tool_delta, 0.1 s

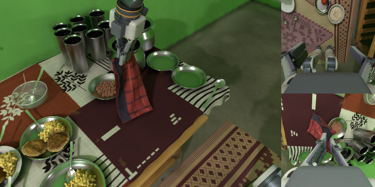R -63 387 531, -18 98 11, -80 -21 56, 7. L 212 482 77, 0 100 0, -60 0 80, 120. Camera 612, -1 72 69, 100 2 0

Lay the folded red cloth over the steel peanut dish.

R494548512486499498494 L500500500
